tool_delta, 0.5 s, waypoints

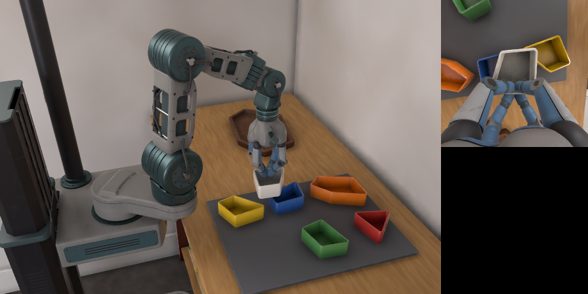R 103 721 1046, 0 100 -9, -77 6 64, 5, tips 0 -12 155, 11 0 156, 0 12 156, -12 0 156. Base. Camera 834, -2 52 85, 100 4 0

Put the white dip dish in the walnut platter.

R345594485501498480495t500523484i463500470m500464472r537500470
